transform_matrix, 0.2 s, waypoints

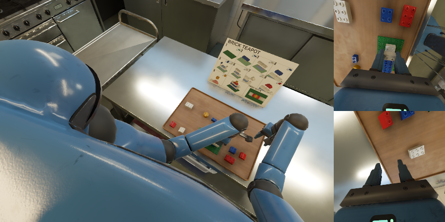R 583 -227 936, -1 4 -100, 17 99 4, 46. L 455 -49 935, 0 0 -100, -100 2 0, 31. Base. Camera 85 37 1696, 41 28 -87, 57 -82 0
right matrix: -0.986 0.166 -0.007 0.583 0.166 0.985 0.045 -0.227 0.014 0.043 -0.999 0.936; gripper: 0.046
left matrix: -0.024 -1.000 0.001 0.455 -1.000 0.024 0.003 -0.049 -0.003 -0.001 -1.000 0.935; gripper: 0.031
base: 0.000 0.000 0.000

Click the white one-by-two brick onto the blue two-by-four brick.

right matrix: -0.997 0.080 -0.004 0.592 0.080 0.997 0.006 -0.239 0.004 0.006 -1.000 0.933
left matrix: 0.011 -1.000 0.001 0.454 -1.000 -0.011 0.003 -0.053 -0.003 -0.001 -1.000 0.922; gripper: 0.000
